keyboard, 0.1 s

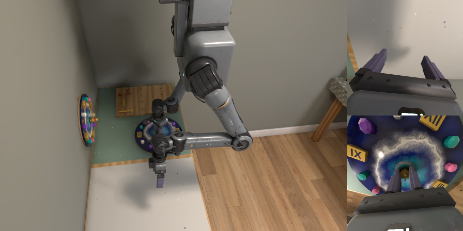R -63 1191 1041, 0 100 0, -68 0 73, 24. L -47 1062 638, -6 98 -19, 22 -18 -96, 94. Base. Camera 1233, 2 71 70, 100 -3 0

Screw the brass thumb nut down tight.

R> d1 e6 x6
